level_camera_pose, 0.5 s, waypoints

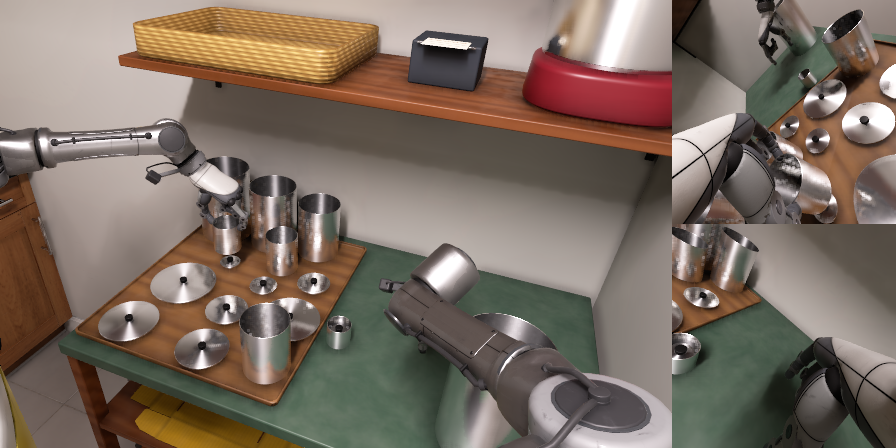R 193 629 668, 0 100 0, 24 0 97, 57, tips 10 1 134, 16 101 135, 7 47 80, -11 43 71. L -226 595 944, 4 98 17, -96 -1 27, 38, tips 13 -13 129, 17 -87 129, 7 -49 68, -11 -47 60. Base. Camera 733, 3 52 85, 100 -5 0
R548657417500600500524500597057t500500500i500500500m500500500r500500500 L444649486504598517404499527038t500500500i500500500m500500500r500500500 B500500500

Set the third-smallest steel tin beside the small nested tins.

R548657417500600500524500597058t500499500r500500501 L470636448501598518400500507023t501481497i502518497m500501501r500501500
